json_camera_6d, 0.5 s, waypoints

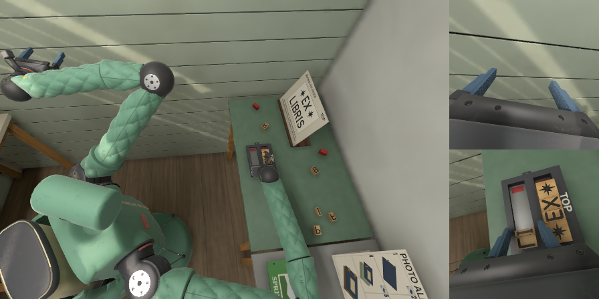R 179 88 1142, -10 -16 98, 99 -8 8, 56. L -725 -391 851, 3 -85 52, 99 10 11, 110. Base. Camera 1947, 4 -46 -89
{"right": {"position": [0.179, 0.088, 1.142], "rotation": [-0.065, -0.984, -0.165, 0.993, -0.080, 0.085], "gripper": 0.056}, "left": {"position": [-0.725, -0.391, 0.851], "rotation": [0.146, -0.514, -0.845, 0.989, 0.103, 0.108], "gripper": 0.110}, "base": [0.000, 0.000, 0.000]}

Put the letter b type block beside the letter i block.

{"right": {"position": [0.223, 0.067, 1.101], "rotation": [-0.278, -0.947, -0.160, 0.930, -0.307, 0.200], "gripper": 0.056}, "left": {"position": [-0.725, -0.391, 0.850], "rotation": [0.144, -0.514, -0.845, 0.989, 0.102, 0.106], "gripper": 0.110}, "base": [0.000, 0.000, 0.000]}
